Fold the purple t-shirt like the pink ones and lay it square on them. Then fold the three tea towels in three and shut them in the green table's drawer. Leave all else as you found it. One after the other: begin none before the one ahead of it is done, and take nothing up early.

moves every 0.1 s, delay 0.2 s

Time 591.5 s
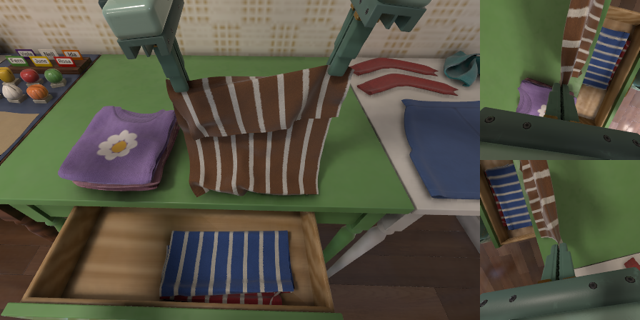C550 R533539324489598514501486599002e600496280 L478547325510598514501514401002e408505288 E500550

R500514516502500500500 L500514516502500500500
R501515516503500500500 L500514516502500500500
R501516516 L500515516503500500500
R500514514502500500500 L500515515
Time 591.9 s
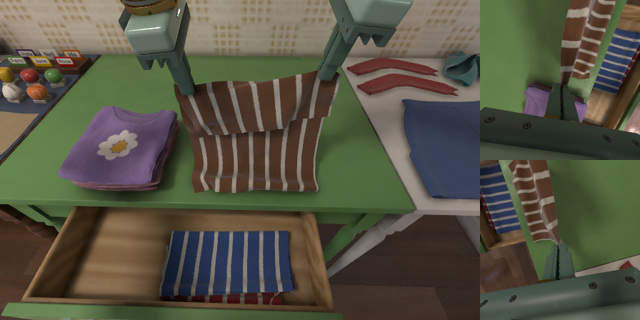C550 R533545332489598517501483599002e599500283 L478554332510598517501517401002e409508290 E500550

R500509508 L500509509
hold
hold
R500499499
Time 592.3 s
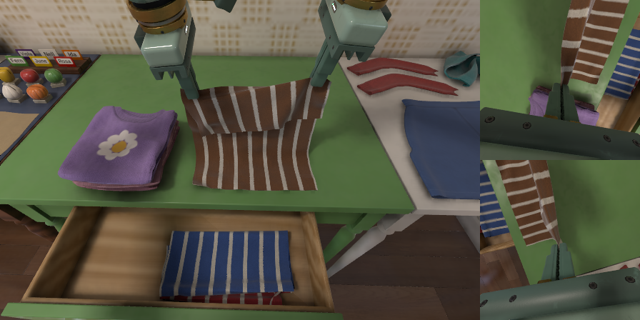C550 R533552338489598519501480598002e598503285 L478560338510598519500519402002e410512292 E500550

hold
R500499500
hold
R500502502501500500500 L500502503501500500500
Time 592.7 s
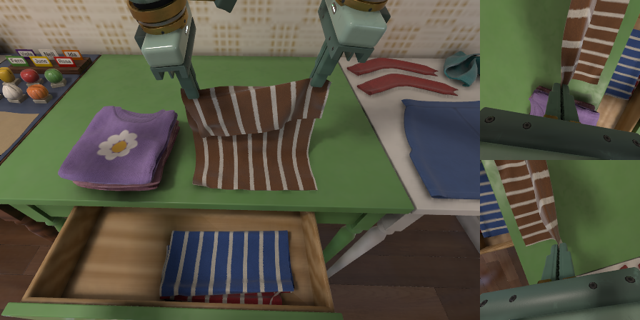C550 R533552338489597520501480598002e598503285 L479560338510598520500520402002e410512292 E500550

R500510509 L500510510502500500500
R500516514502501500500 L500516514
R500517516 L500517516502500500500
R500516516502500500500 L500515515
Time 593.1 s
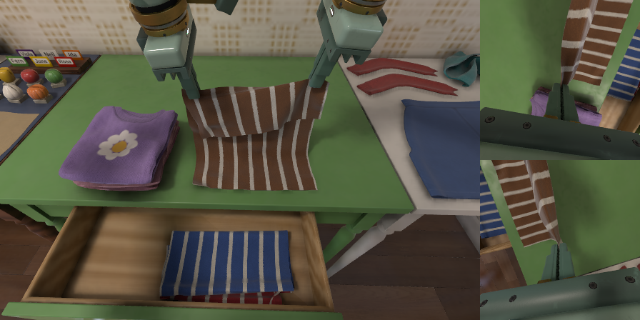C550 R533554340489597521501479598002e598505287 L478562340510597521501521402002e410513293 E500550

R500515515503500500500 L500514514502500500500
R500516516 L500514514503499500500
R500515516502500500500 L500514514
R500515516 L500513514502500499500
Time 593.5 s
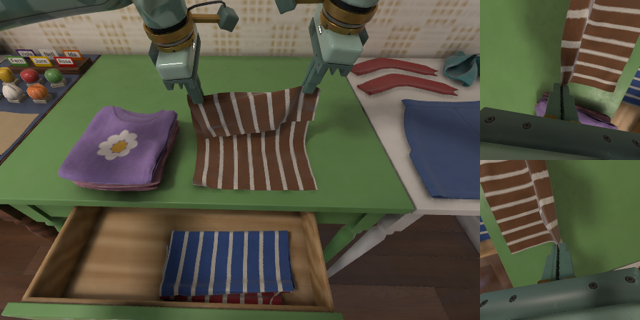C550 R533561347490597524502477597002e596509289 L478569347510597523500523403002e412517295 E500550

R501515516502500500500 L501513514
R500515516502500500500 L500513514502500500500
R500515515502500500500 L500513513502500500500
R500516515502500500500 L500512513502500500500
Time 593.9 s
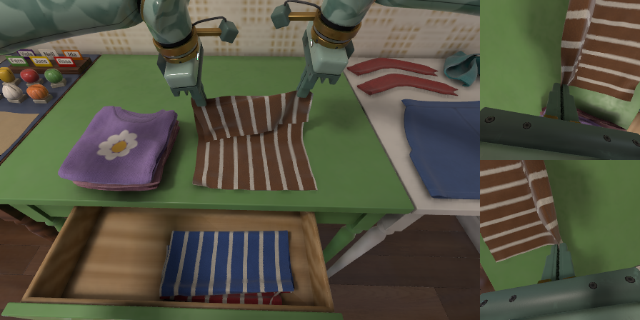C550 R533568355490596526502475597002e593513292 L479575353511596525501525403002e415522297 E500550

R500515516502500500500 L500512512502500500500
R501515516502500500500 L501511512502500500500
R500514515502500500500 L500511512502499500500
R500514514502500500500 L500511511502500500500
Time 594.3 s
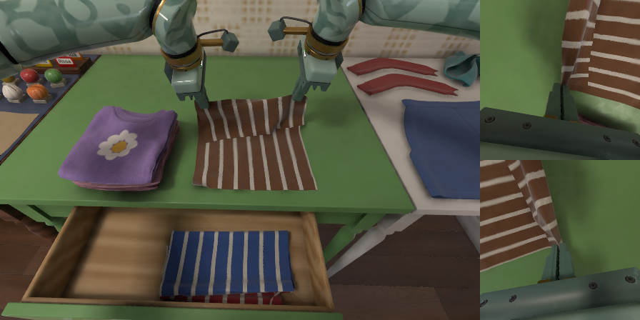C550 R533575361490596527502473596002e590518295 L478581359510596527501527404002e417526298 E500550

R500513513502500500500 L500511510502500500500
R500513512502500500500 L500510509502500500500
R500513511502500500500 L500509508502500500500
R500512511502501500500 L500509508
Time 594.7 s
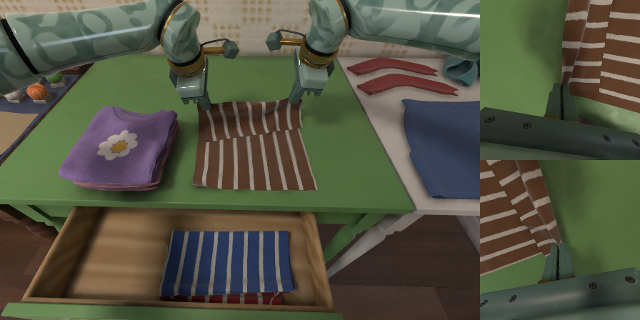C550 R533582368490595530501470595002e586523298 L478587364510595530501530405002e420529299 E500550

R500511510502500500500 L500509507501500500500
R500511510502500500500 L500508507502500500500
R500511509 L500507506
R500510508 L500508505501499500500
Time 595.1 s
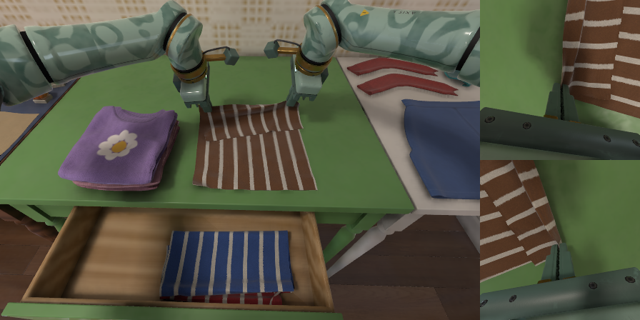C550 R533588373490594532502468595002e584527299 L478591368510594531501531405002e422532300 E500550

R500510508502500500500 L500507505502499500500
R500509507 L500505504
hold
hold
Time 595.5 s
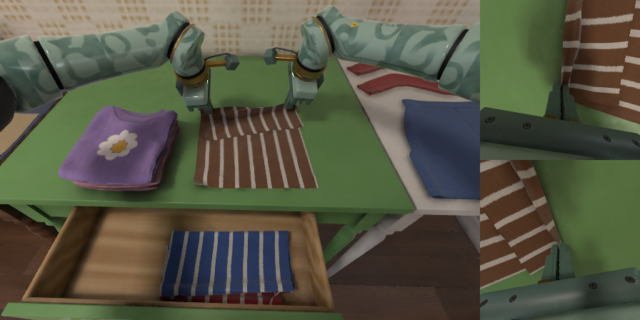C550 R533593377490594533502467594002e580531300 L478595371510594534502534406002e423535301 E500550

R501499499 L500499499
hold
hold
R500499499500500500510 L500499500500500500510
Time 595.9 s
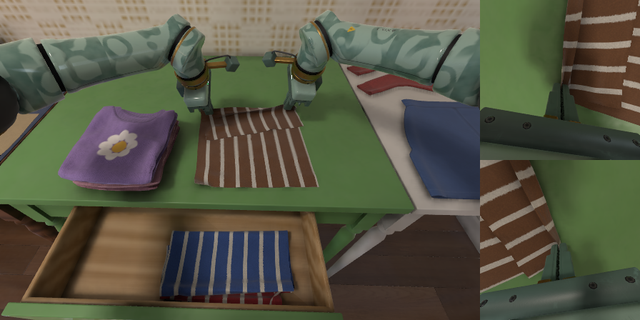C550 R533594378490593534502466594002e580532301 L478595371510593534502534406002e423535301 E500550

R500499499500500500508 L500499500500500500507
L500499499
hold
R500499499500500500508 L500499499500500500510
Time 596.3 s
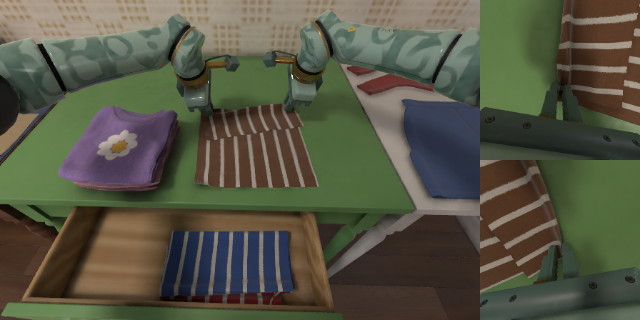C550 R533594378490593534502466594010e580532301 L478596372510594534502534406008e424535301 E500550

hold
hold
R500499500
hold
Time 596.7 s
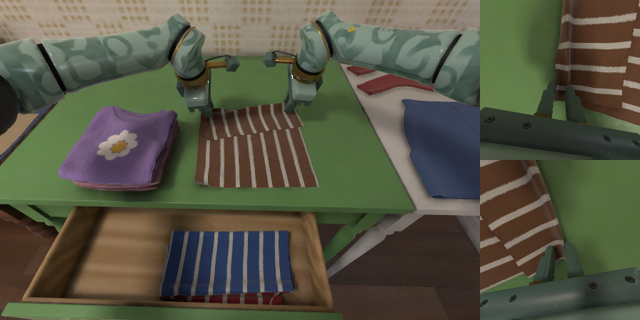C550 R533594378490593534502466594018e580532301 L479595371510594534502534406018e424535301 E500550

hold
R500490499 L500490499
R500481498498500500504 L500481498498501500504
R500479496497500500500 L500479497497501500500
R499483494496500500509 L500483495495500500504
R500485486493500499500 L501485488493500500500
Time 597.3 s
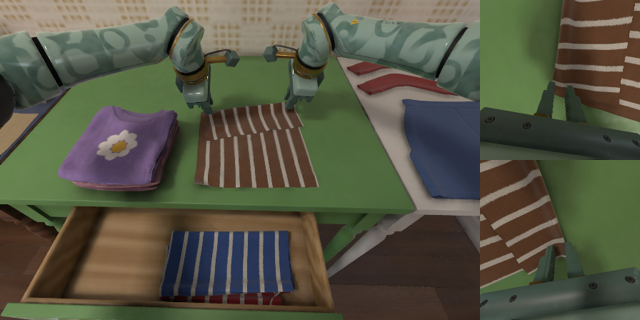C550 R533590378490594533502467594018e580530300 L478591371510594533501533406022e424533301 E500550

R500486476491500499505 L503486479491500501504
R501489466490499499500 L504489473490501501500
R501492461489499499500 L505492469490501501500
R500497463490500499500 L504497471491500502500
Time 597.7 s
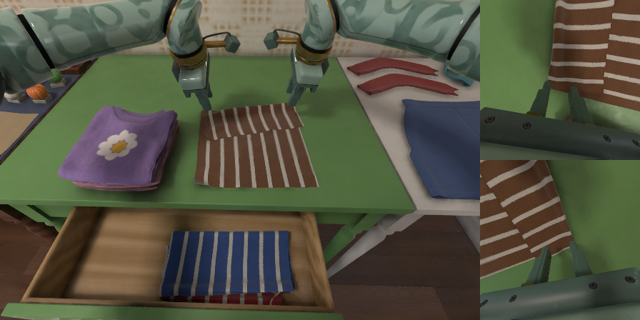C550 R533584372490597524502476597032e580525300 L479585366510597523501523403030e425528300 E500550

R500501467492500499504 L503501474492500502500
R501505470492500499500 L503506475492501501500
R501509471493500499500 L502509477493500501503
R500513472494500499500 L502513477494500501500
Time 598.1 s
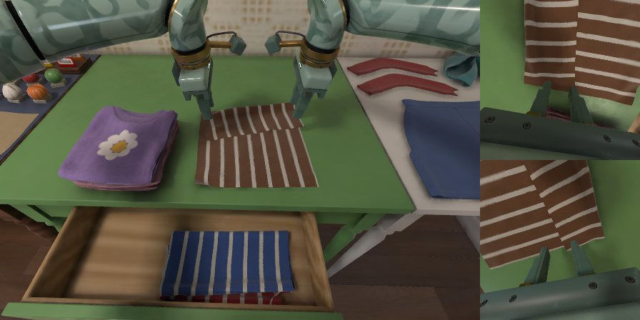C550 R533582357492599510501490599036e586521297 L481584354508599510500510400030e424525300 E500550

R500515476495500500500 L502514479495500500500
R501510486497500500500 L501509488
hold
R500499499 L500499499
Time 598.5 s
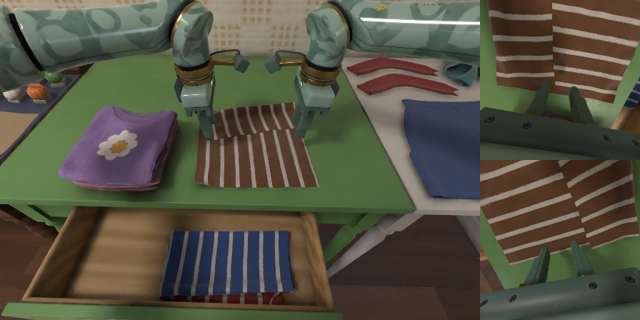C550 R533588345493600501501499600036e591522296 L482589344507600501500501400033e421527300 E500550

hold
R500500499 L500501499
R500506500500500499500 L500508499500500501500
R500513501 L500514498500500502497
R500515501500500499500 L500515498
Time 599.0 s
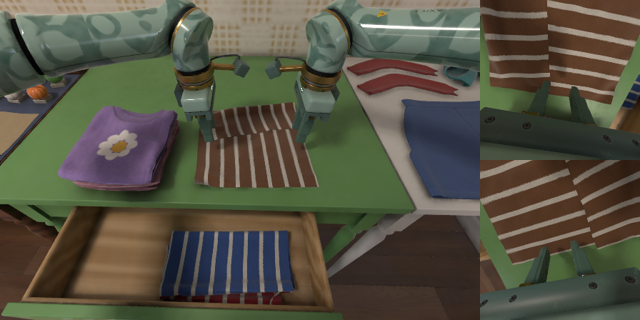C550 R534589344493600500501500600036e591523296 L482590343507600500500500400033e421528300 E500550

R500513500 L500512499
R500509500 L500509499
R500508500 L500508499
R500507499 L500507500
